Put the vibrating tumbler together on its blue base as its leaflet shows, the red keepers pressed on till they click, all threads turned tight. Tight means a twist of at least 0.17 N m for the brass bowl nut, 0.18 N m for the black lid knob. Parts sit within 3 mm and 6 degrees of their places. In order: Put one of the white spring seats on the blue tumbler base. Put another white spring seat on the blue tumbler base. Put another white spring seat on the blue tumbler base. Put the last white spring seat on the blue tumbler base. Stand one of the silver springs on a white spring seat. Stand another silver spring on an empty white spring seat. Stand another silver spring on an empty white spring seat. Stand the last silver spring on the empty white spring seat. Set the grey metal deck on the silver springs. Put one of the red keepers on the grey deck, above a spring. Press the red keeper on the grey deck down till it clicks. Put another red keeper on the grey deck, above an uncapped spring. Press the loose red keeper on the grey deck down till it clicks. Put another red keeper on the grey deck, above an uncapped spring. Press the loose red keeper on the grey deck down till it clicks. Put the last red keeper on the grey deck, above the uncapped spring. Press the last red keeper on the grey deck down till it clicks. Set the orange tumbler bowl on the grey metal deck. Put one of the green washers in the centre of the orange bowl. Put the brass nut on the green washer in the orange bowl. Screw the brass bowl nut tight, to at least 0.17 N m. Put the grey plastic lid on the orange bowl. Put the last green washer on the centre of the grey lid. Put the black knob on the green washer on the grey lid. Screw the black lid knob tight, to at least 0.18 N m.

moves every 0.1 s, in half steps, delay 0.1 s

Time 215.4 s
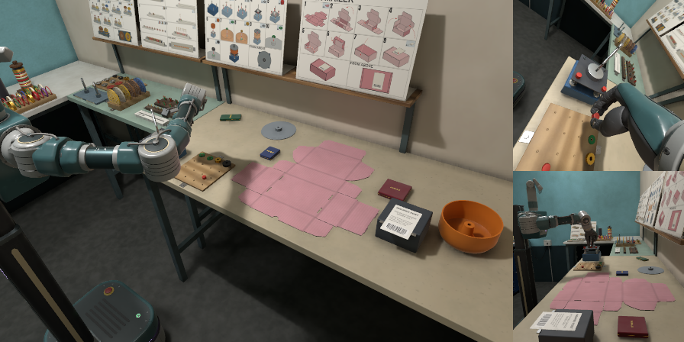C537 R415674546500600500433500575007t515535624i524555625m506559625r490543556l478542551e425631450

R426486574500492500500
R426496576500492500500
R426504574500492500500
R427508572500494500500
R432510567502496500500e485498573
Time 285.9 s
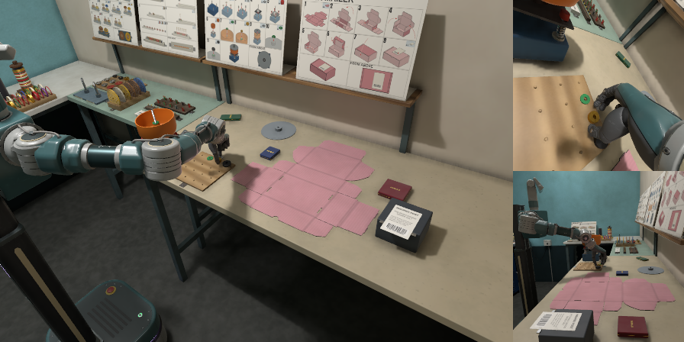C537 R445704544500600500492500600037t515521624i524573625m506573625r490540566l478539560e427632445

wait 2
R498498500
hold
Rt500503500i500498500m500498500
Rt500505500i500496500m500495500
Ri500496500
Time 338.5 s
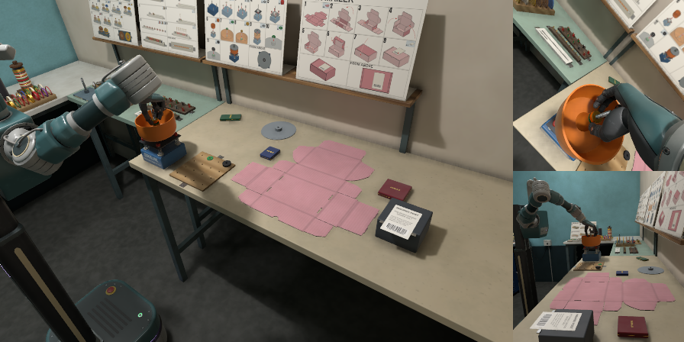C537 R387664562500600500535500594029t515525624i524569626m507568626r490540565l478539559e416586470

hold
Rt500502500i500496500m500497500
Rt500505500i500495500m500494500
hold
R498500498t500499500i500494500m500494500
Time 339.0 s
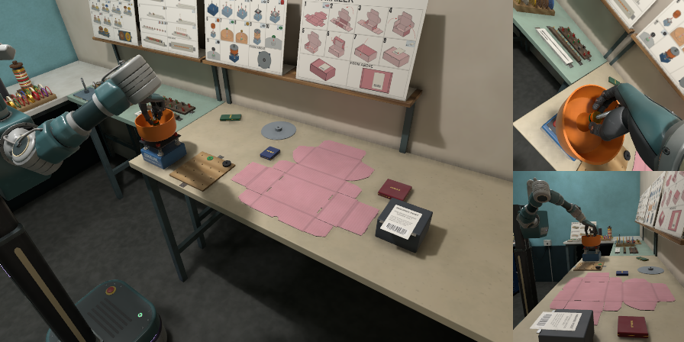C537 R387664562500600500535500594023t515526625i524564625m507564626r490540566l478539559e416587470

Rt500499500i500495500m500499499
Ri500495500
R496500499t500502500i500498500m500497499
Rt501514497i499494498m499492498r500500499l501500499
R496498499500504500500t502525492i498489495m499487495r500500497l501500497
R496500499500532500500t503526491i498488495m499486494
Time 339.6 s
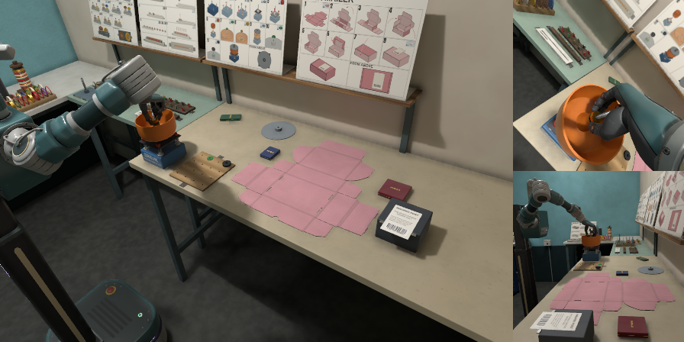C537 R388664562500600500536500593018t515527625i524559625m506562626r490540565l479539559e416587470

R496498499500560500500t503525491i498488495m500486493r500500497e476478543
R498498502500550500500t505528490i497487495m499484493r500500497l501500497
R498498500500522500500t507531488i496486494m499481491
R500498498t506530488i497488495r500500497
Rm499480491r499500497l500500498
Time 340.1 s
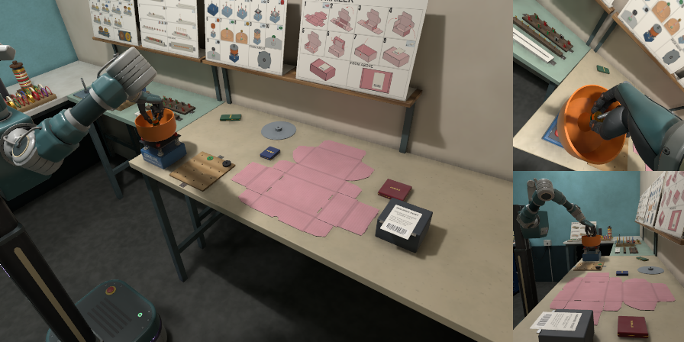C537 R387664562500600500562500578013t516531624i523555624m506562626r491540561l480539555e413584476

R500498498500502498500t502531487i498488495m499479490
R500498498500514498500m499479489r500501498l500501498
R500498498500528500500m500478489r500501498
R500500498500524500500l500501499
hold
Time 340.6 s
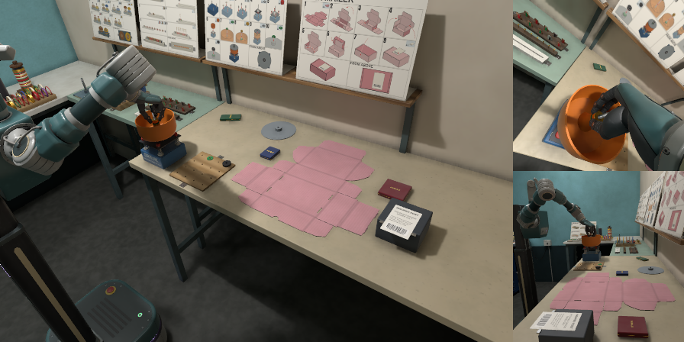C537 R387664562500600500571500570011t515532624i523553623m502562626r490541557l479540552e411583479

Rt502531486i498492496m502478488r500501499l500501499
hold
R501500496498500500500t501525490i498493497m501481491
Rt500510497i499497499m499492497
Rt500499500i499500500m499500500r500499500l500499501
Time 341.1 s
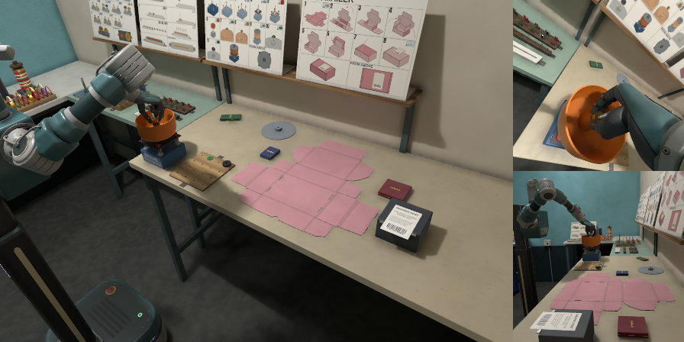C537 R387664562500600500572500569012t515531624i524554624m507563626r490542556l479541551e411583480

Rt500499500i500501500m498501500
Rt500499500i500502500m499501500
Rt500498500i500502500m499501500
R501500496500498500500t500496500i500507500m499504499r500500501
R500500498500478500500t500495500i501512501m500505499r500498503l501499502e511504481
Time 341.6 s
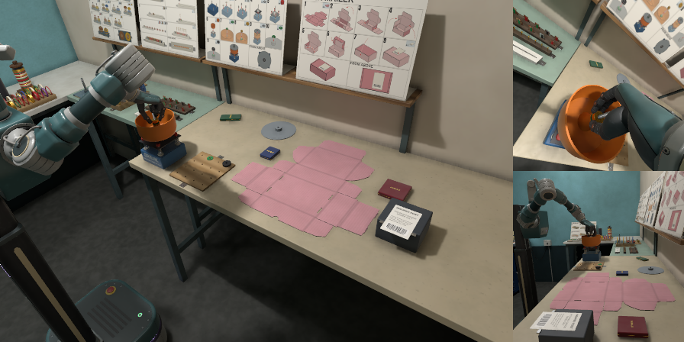C537 R387664562500600500572500569018t515528624i524557624m505566627r490541557l478540552e411583479

R498500498498454500500i500512501m501503499r500499505l501499505
R496498497500440500500t500499500i500508501l500500504
R496500499500438500500i499502501m501499500r500500503l500500503
R498500502500458500500m501499500r499501504l500500502e515514470
R498498502t500501500l501499502
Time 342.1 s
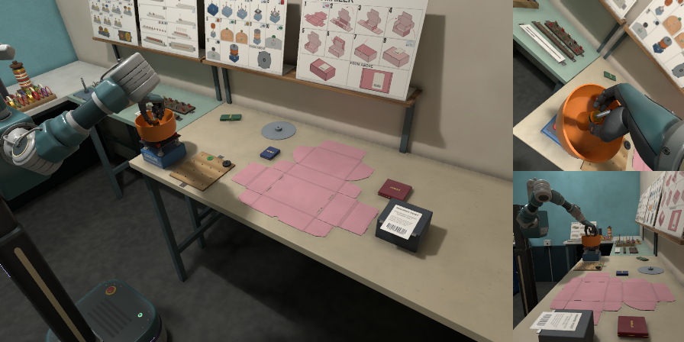C537 R388664562500600499538501593030t515525624i524569625m506569625r491539562l478539557e416587470

Rr500501503l500500502
Rr500500502l500500502
Ri500497500m500497500
Rt500504501i500494500m500495500
Ri500494500m500495500
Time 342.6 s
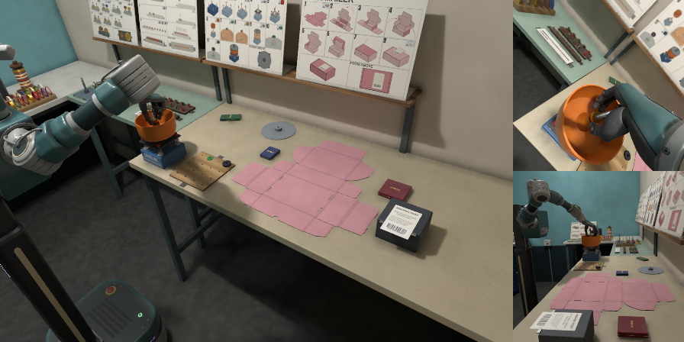C537 R388664562500600499535501594027t515525624i524567626m506567625r490540566l478539559e416586470

R496500499t500505500i500494500m500495500
Rt500499500i500494500m500494500
Rt500499499i500494499m500499499
Rt501508498i500497499m500497498
Rt502524493i499493497m500492496r500500498l501500498
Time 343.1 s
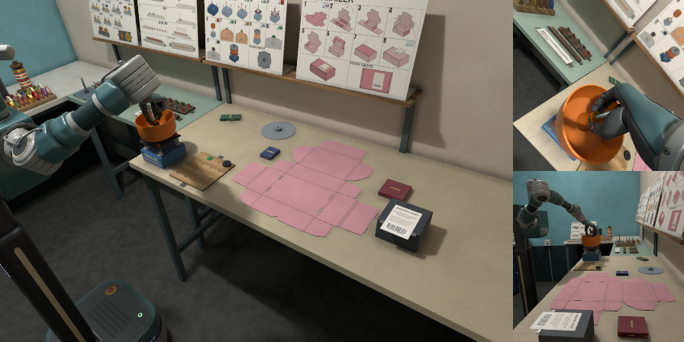C537 R388664562500600500535501594021t515525625i524559626m506563626r490540566l478539560e416586470

R496500497500504500500t503530490i498490496m499488495r500500497
R498498500500532500500i498489496m499487495l501501497
R498498502500560500500t503526491r500500497
R498498502500550498500t505528489i497487494m500485493r500500497l501500497
R500498502500524498500t508532487i496486494m500483492l500500498
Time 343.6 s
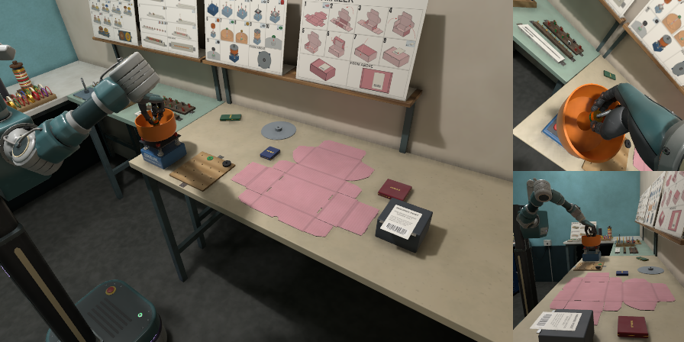C537 R387664562500600500558501581016t511530624i525558625m506563626r490540563l479540556e413584476

Rt508531487i497488495r500500497l500500498
R500498498t503530488m499482492l500500498
Rt501525490i498491496m499485493l500500498
Rt500510497i499497499m499494498r500500501l501500500
Rt500499500i499500500m500501500l500500501
Rt500499500i499501500m500501500
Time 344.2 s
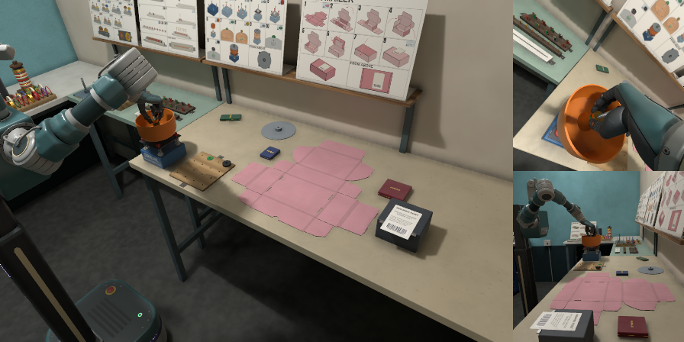C537 R387664562500600500563500578014t517531624i524556624m507563626r490540560l479540553e413584477

Rt500498500i499502500m500502500l500500501
Rt500498500i500502500m500502500
R500500498500494500500t499496500i500506500m500505500r500500501
R498500498500468500500t498496500i500508500m500503500r500500502l500500502e512506473
R496500497500440500500t497496500i500509500r500501503l501499503
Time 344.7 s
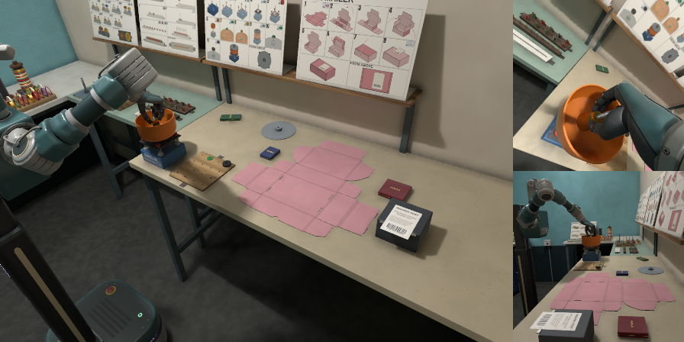C537 R388664562500600500560500580024t517526624i524562625m507568626r490540561l479540555e414585474

R496498499500448498500t498499500i500505500r500501503
Rr500500502l500500502
Rt500501500r500500502l500500502
hold
hold
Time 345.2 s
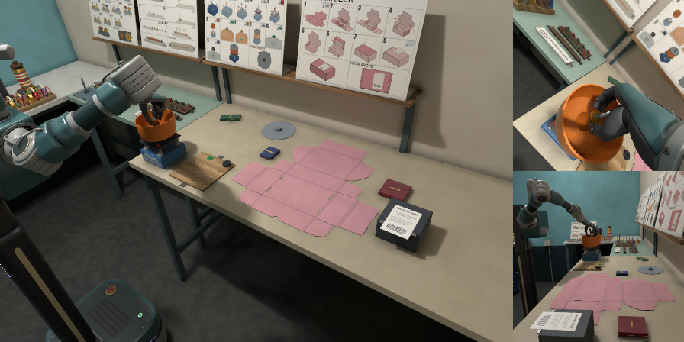C537 R387664562501600500535500594029t515525624i524569625m507569626r490540565l479539559e416587470

R498498498r500500501
R498498498
hold
R496500497
hold
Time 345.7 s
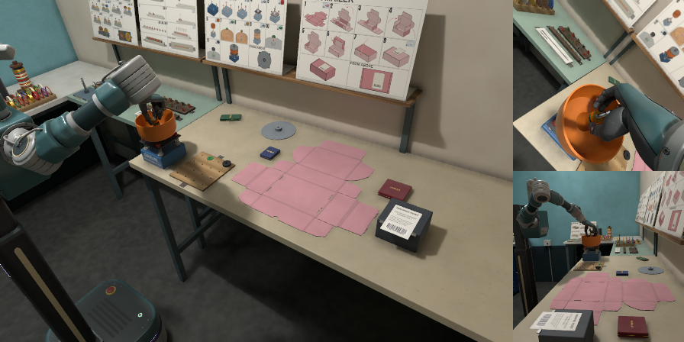C537 R387664562500600500535500594029t515525624i524569625m507569626r490540566l479539559e416587470

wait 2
Rt500505500i500497500m500494499
R498498502
Ri500497501m500494500
Rt500499500i500497501m499500500
Ri500496501
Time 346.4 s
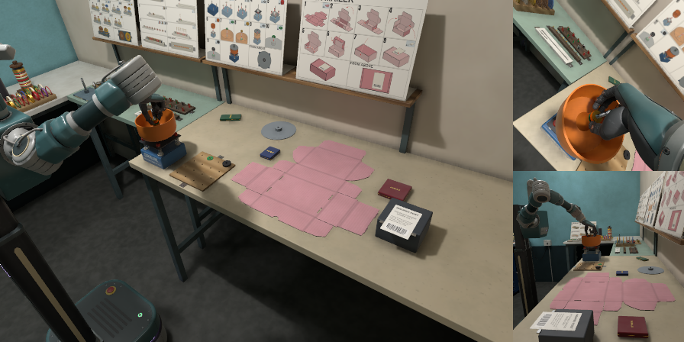C537 R388664562500600500535500593023t515527625i524566625m507564626r490540566l479539559e416587470

Ri500494500
Ri500493500
R498500500500506500500i500493499
R498500500500534502500t500507498i499496498m500497499
R498500500500560500500t501516496i498494497m500493498r500500497l500501498e476478543
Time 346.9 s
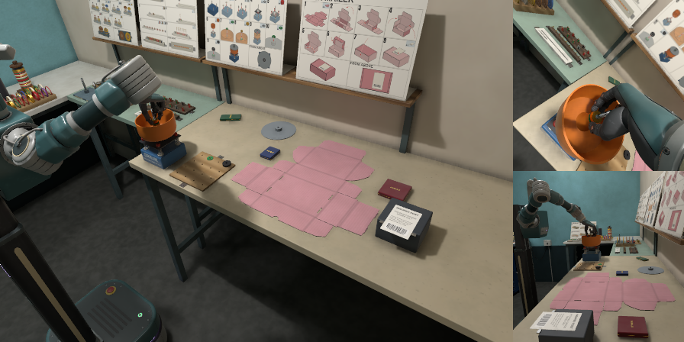C537 R388664562500600500539500592021t515526625i524559626m506565625r490540566l479539559e416586471

R496500499500548498500t502518495i498493497m500493497l501500497
R498498500500520498500t502518495i498491497m500493497r500500497l501500497
Rt502519494i498490497m500491496r500500497l501501497
Rt503522492i498489496m500489495r500500497l500500498
R500498498500504500500t503527490i497486495m500487494r500500497l500500498
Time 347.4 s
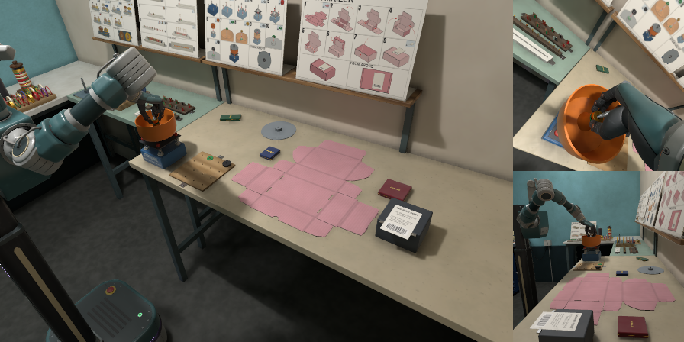C537 R387664562500600500562500578015t515530624i524558625m506563625r490540562l479540555e413584476

R500498498500524500500t503530488i497485494m499485493r500500497l500500498
R500498498500540500500t503531487m499484493l500501498
R500500498500532498500t503532486i496484493m499482492r500501497l500501498
Rt504532486m499481492
R503500496498504500500i497487495m499480491l500501499
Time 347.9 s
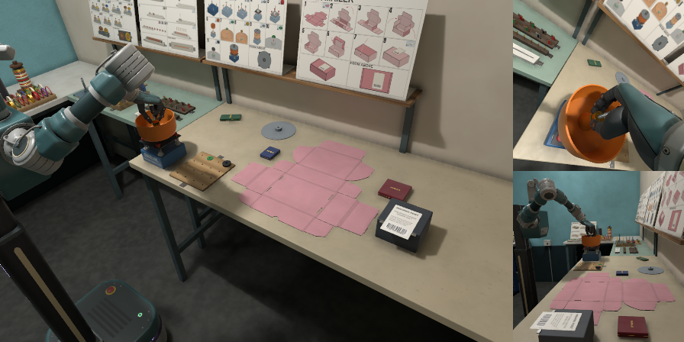C537 R387664562500600501576499564013t513532624i523554624m506564625r490541558l479540552e410582481

Rt506532486r499501499l500501499
hold
Rt505525490i499492496m501485493
Rt501509498i499498499m500495498r501500500
Rt499500500i499501500m499500500
Rt499499500i499502500m499501500
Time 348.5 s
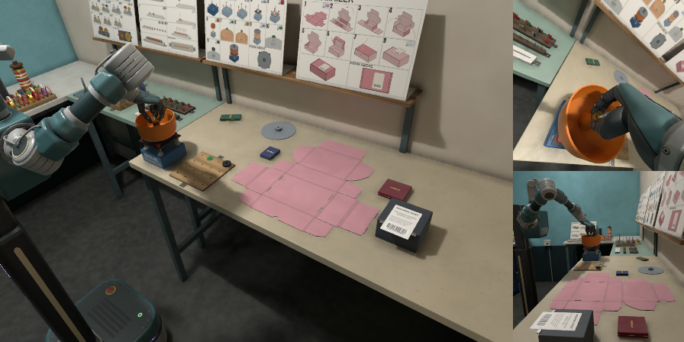C537 R387664562500600500577500564014t514530624i523554625m505564625r491542557l478541551e410582481

Rt500499500i499502500m499502500
Rt500498500i500503500m500502500l500500501
R501500496500496500500t500495500i500508501m500505500r500499502
R501500496500472500500t501495500i501514501m501505500r500498503l501498503e514504476
R498500498500444500500i500513500m501503500r499499506l501497503
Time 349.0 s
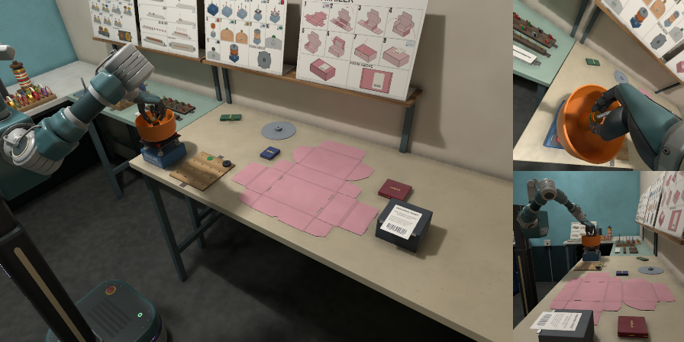C537 R388664562500600500572500569026t513525624i523563625m505570626r491541558l478541552e411583479

R496500497500430498500t502500500i500507500m501499500r499499504l500498506
R494500499500432498500t501501500i500501500
R494498501500456500500m501498500r500500502e515514468
R496498501500482500500r500500502l501500502
Rr500500502
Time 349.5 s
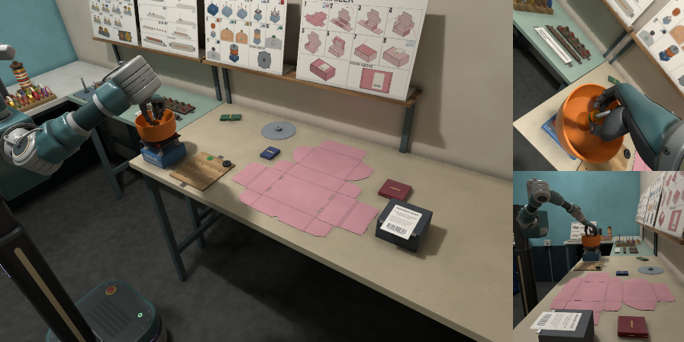C537 R388664562500600500535500594029t515525624i524569625m506569626r490540564l478539559e416586470

Rr500500502
hold
hold
hold
R496500501
hold
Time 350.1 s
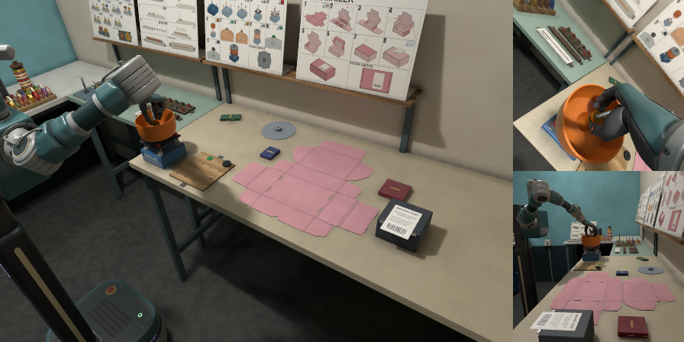C537 R387664562500600500535500594028t515525624i524569625m506568626r490540565l479539559e416587470

hold
hold
Rt500504500i500496500m500494500
R498500500
Rt500501500i500495500m500494500
Rt500499500i500495500
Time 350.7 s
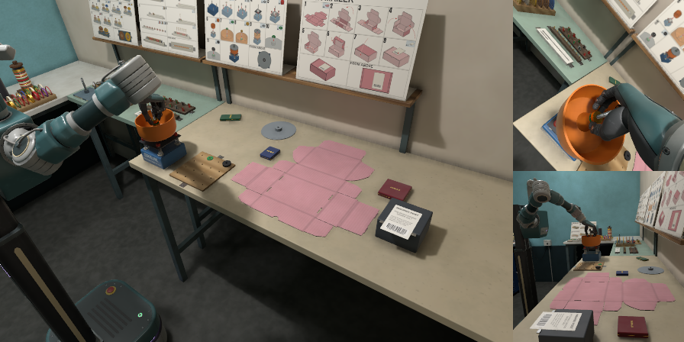C537 R387664562500600500535500594023t515526624i524565625m506564626r490540565l479539559e416587470

Rm500499499
Ri500495500
Ri500495500
R496500497500506500500i500495500
R496500499500536500500t500502500i500498500
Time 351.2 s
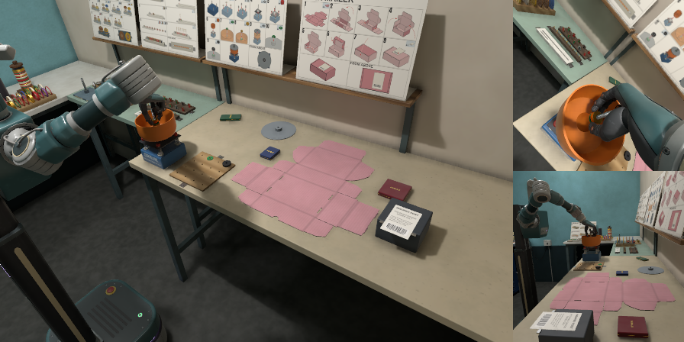C537 R387665562500600500536500593021t515525624i524558626m506563625r490540565l479539559e416587470

R498500500500560500500t501514497i499495498m500494498r500501499l500501499e477480545
R498498500500548500500t502522494i498491496m499490496r500500497l500500497
R498498500t502517495i498492497l501500497
R500498498500504500500t502518494i498492497m499489495r500500497l501500497
Rt502521492i498491496m500487494r500500497l501501497
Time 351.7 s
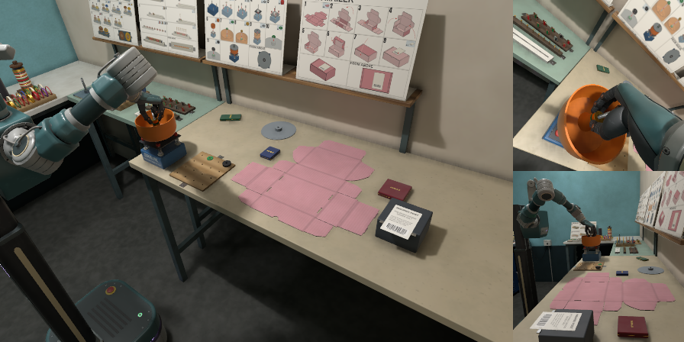C537 R387665562499600500562500578015t515530624i524556625m506563625r490540562l479539556e413584477

R500498498500500498500t502524491i497489495m500486494
R500498498500512498500t503528488i497487494m499483492r500500497l500500498
R500498500500534500500t503530487r500501497l500500498
R500498500500540500500t503531487i497485494m499481491l500500498
R500498498i497487495m499480491l500501498
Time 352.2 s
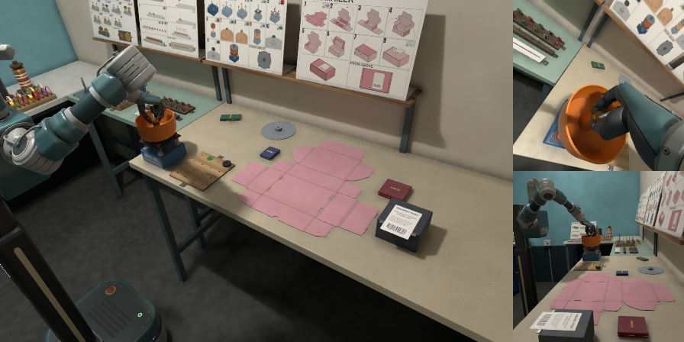C537 R387665563500600500575500566011t515531623i523552623m506563625r491540558l479540553e411583481

Ri498491496r499501499
R501498496498502500500
hold
R503500496i498493497m503478489r500501499l500501499
Rt503523491i499495498m503482491
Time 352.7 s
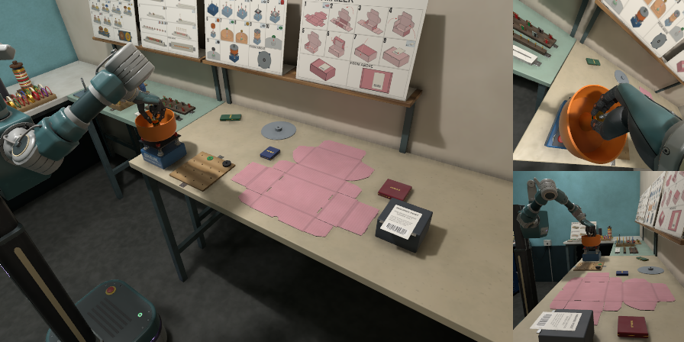C537 R387664563500600500577500564010t513532623i523550623m503563625r490541557l479541552e410583482

Rt501508498i500498499m500494498l501500500
Rt499500500i500500499m497500500r500499501l500499501
Rt500499500i500501500m498501500
Rt500499500i500502500m499502500
Rt500498499i500503500m499502499
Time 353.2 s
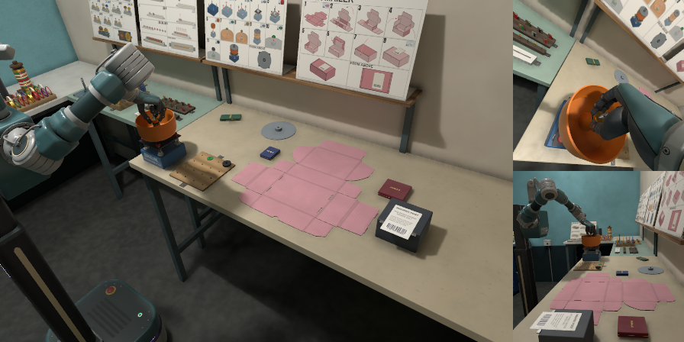C537 R387664562500600500577500564014t513529624i523552623m503566626r490541557l478540552e410583482

R503500496500494500500t500495500i501509501m499505500r500500501l501500501
R501500496500470498500t501495500i501515502m501505500r500500503l501498502e512506473
R501500496500444498500t501497501i501517502m503502500r500499504l501499505
R496498497500430500500i499511501m503499500
R496498499500432500500t501501501i499503501m502498500r500501504l500500503e528522449
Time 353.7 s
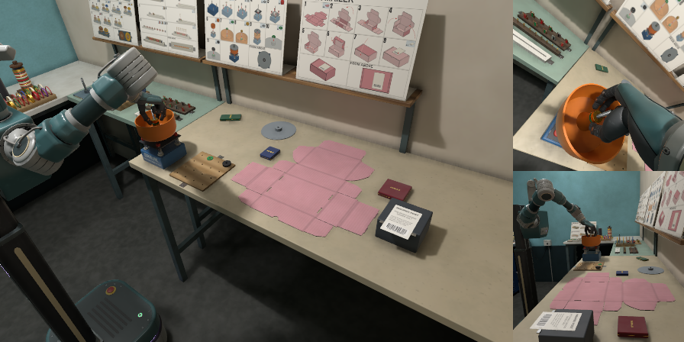C537 R388665562500600500553500585030t514525624i524570625m505570626r490540561l479539556e415585473

R496498501500456500500i499498500r500501503l500500502
Rm501499500r500501503l500500502
hold
Rr500500502l500500501
Rt500504500i500499501m500497500r500499501
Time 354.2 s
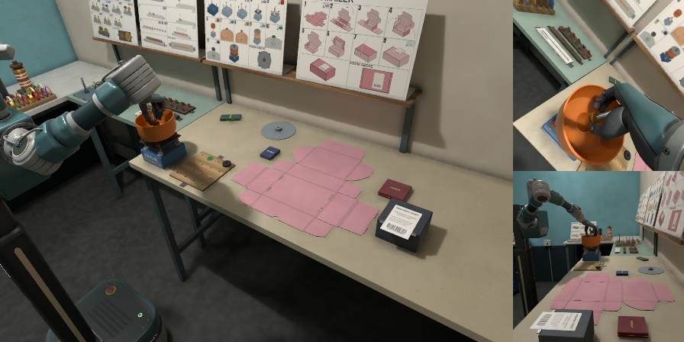C537 R387664562500600500535500594028t515525625i523568625m506568626r490541565l478539559e416587470

Rt500506500i500496501m500494500r500499501
R496500499t500501500i500496500
Ri500493500m500494500
Ri500493499m500499499
hold
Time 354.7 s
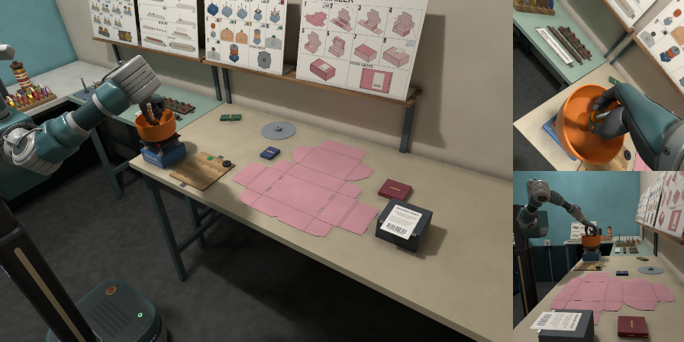C537 R387664562500600500536500593022t514526625i523561626m506563626r490540566l478539559e416587470

Ri500494499
Rt501508498i500498499m500496499
R496498499500506500500t502521494i499493497m500490496r500500498l501501498
R498500500500534500500t503528491i498490496m499487495r500500497
R498498502500560500500t503526491i498489496l501501497
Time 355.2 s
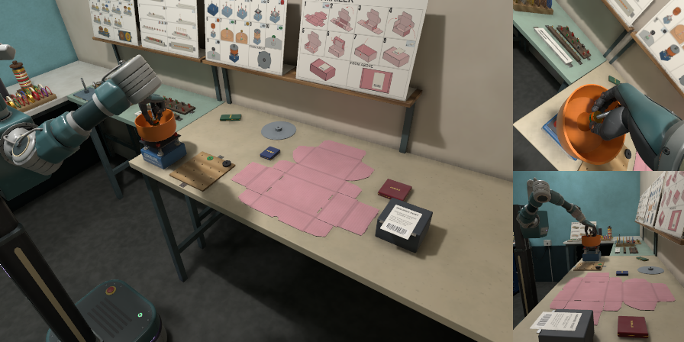C537 R387665562499600500544501590017t513529624i524558625m506563625r490540564l479540558e416586472

R498498502500548498500m499486494r500500497
R500498502500520498500t507528490i497488496m500484493r500500497l500500498
Rt503524491i498493497r500500497l500500498
Rt502527489i498492496m500483492r500500497l500500498
Rt501522492i498493497m499486494
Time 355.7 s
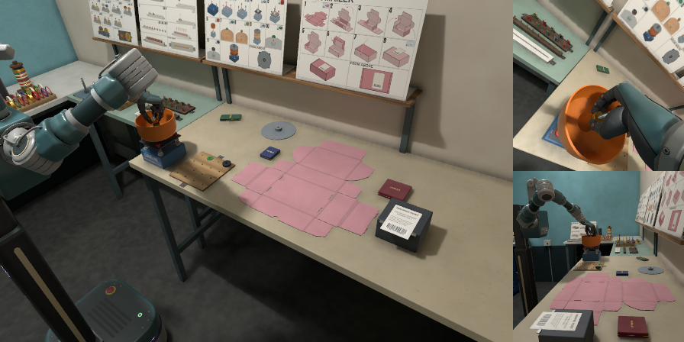C537 R387665562500600500562500578013t516531624i523555624m507563625r490540560l479540554e413585477

Rt500507498i499497499m499495498r500500501l500500501
Rt500499500i500500501m499500500
Rt500499500i500501500m500501500
Rt500499500i500502500m500502500
Rt500498500i500503500m500503500
R498500498500494500500t500496500i500507500m500505500r500500501l500500501e499498494
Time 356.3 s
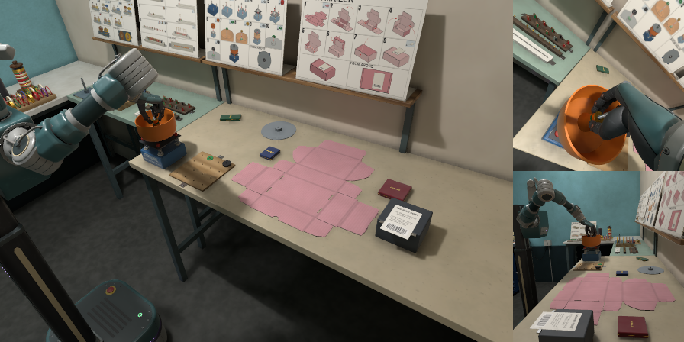C537 R387664562500600500562500578019t517528624i524558625m506565626r491540561l479540555e413585477

R498500498500466500500t499495500i500511500m500503500r500500502l500500502e512508471
R498500498500440500500t498496500i500512500
R498498498500450500500t499500500i500506501r500500502l500500502
Ri500501501r500500502l500500502
R494498501
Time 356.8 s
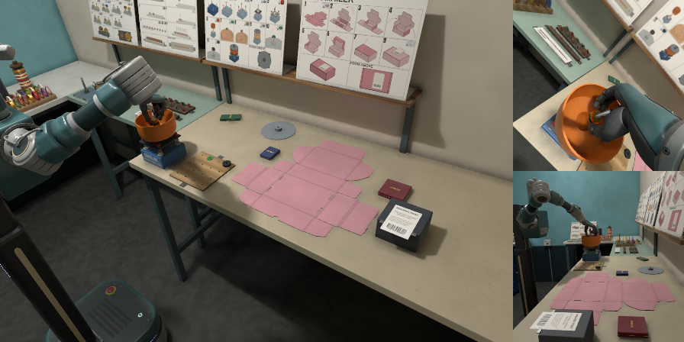C537 R388665562500600500535500594030t515524624i524570625m506569626r491540564l478540558e417587470

Rr500500502
Rl501499501
hold
Rt500505500i500494500m500494500
R498500500
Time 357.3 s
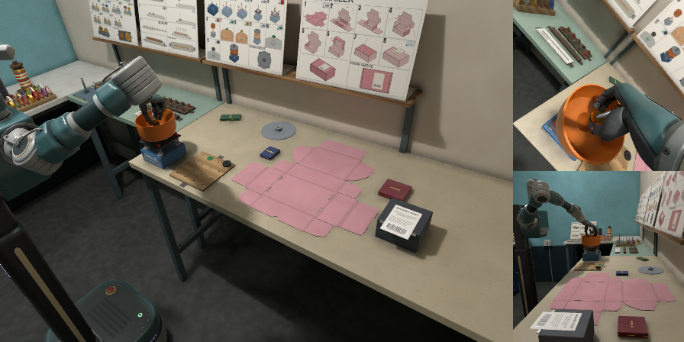C537 R387665562500600500535500594027t515526624i524568626m506567626r491540566l479539559e417587470

Ri500494500m500494500
Rt500499500i500494500m500494500
Ri500494500m500499500
Ri500494500m500500499
Rt500508499i500497499m500495498
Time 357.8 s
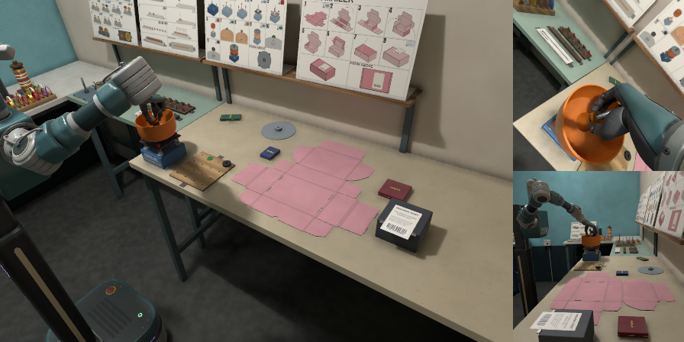C537 R388665562500600500535500594021t515525625i524559626m506563626r491540566l479539559e417587470

Rt501521494i498492496m500489495r499501498l500500498
R498498498500520500500t502523493i498492496m500488495r500500497
R498498500500552500500t503524492i498490496m500487495l501500497e478480537
R498498502500558498500t503526490i498487495m499485493r500500497
R498498502500534498500t506529488i497486494m499483492r500500497l501501497
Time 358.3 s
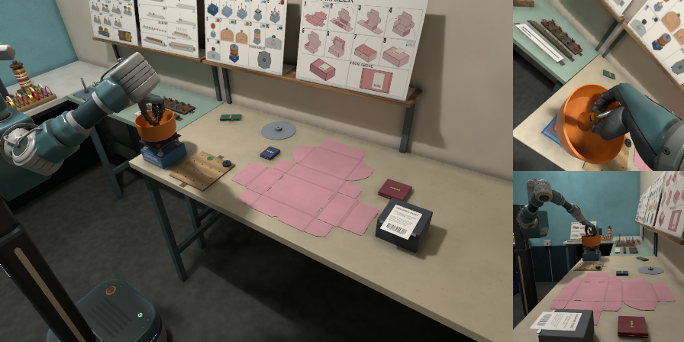C537 R387665562500600500558500581016t513529624i524557625m507562626r491540563l479539557e413584475

Rt507533486i497487494m499480490
Rm499479490r500500497l500500498
Rt501531487i497490496l500500498
R498498498500512500500r500501497l500500498
R500500498500534500500
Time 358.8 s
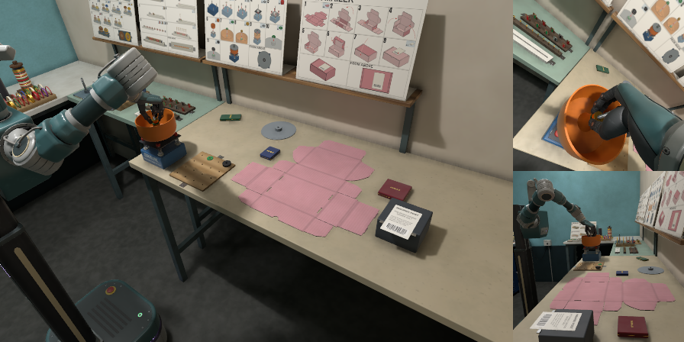C537 R387664562500600500564500576012t517531624i523554624m507562626r491540559l479540553e413584477

R501500496498540500500
R501500496m498478489r499501499l500501499
hold
R503500494500502500500
Rt505530487i499492497m499477488r500501499l500501499
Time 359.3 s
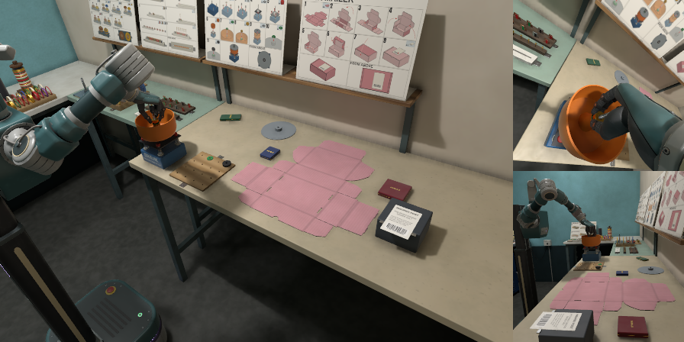C537 R387664563500600500577500564012t514531623i523553624m506563627r490541557l479541552e410583481

hold
Rt504524491i499495497m499482491
Rt500509498i499498499m497493498
Rt499500500i499500500m497500500r500499501l500499501
Rt499499500i499501500m498501500
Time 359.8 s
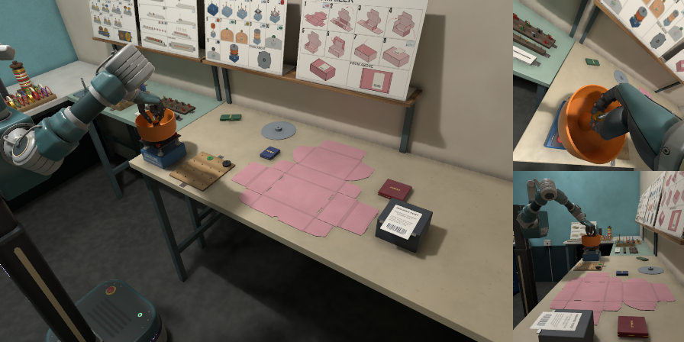C537 R387664562500600501577500564014t515530624i524553624m507564627r490542556l478542551e410583481

R501502496t500499500i499502500m499502500
Rt500498499i500502499m499502499
R501502496498494500500t500495499i500508500m500505499r500500501l501500501
R501500496498470500500t500495500i501514501r500500503l500500502e511504477
R500500498498444500500t500497501i500515502m501502500r500499504l501499505
